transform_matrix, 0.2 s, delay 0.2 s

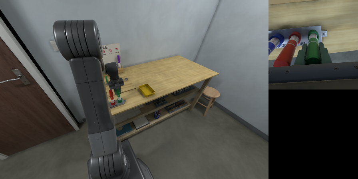R 486 -192 936, 0 -6 -100, -2 -100 6, 26. Base. Camera -92 -42 1471, 68 -35 -65, -46 -89 0
matrix: 1.000 -0.020 0.000 0.486 -0.020 -0.998 -0.065 -0.192 0.001 0.065 -0.998 0.936; gripper: 0.026
base: 0.000 0.000 0.000

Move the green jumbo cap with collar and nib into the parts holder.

matrix: 1.000 -0.020 -0.002 0.486 -0.020 -1.000 -0.009 -0.196 -0.002 0.009 -1.000 0.956; gripper: 0.001
